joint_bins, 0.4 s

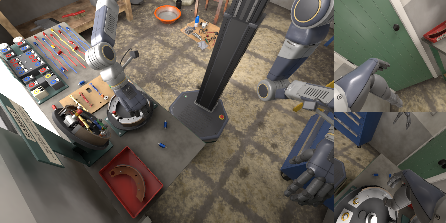R joints 41 80 -99 76 115 -56 -61, 514 -115 99, 0 0 -100, 10 99 0, 37, tips 15 21 125, 24 73 126, 6 73 126, -10 40 66, -21 39 59. L joints 58 17 -11 114 39 -86 -32, 443 404 163, 29 0 -96, -96 0 -29, 96, tips 15 12 123, 21 -106 124, 4 -106 125, -13 -107 122, -28 -104 102. Torso joints 603. Base. Camera 700 138 640, -40 -27 -88, -59 81 2

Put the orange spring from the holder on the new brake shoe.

129 132 132 131 129 124 131 98 128 128 128 128 128 128 128 128 128 128 128 128 128 128 128 128 128 128 128 128 128 128 255 128 128 128 128 128 128 128 128 128 128 128 128 128 128 128 128 128 128 128
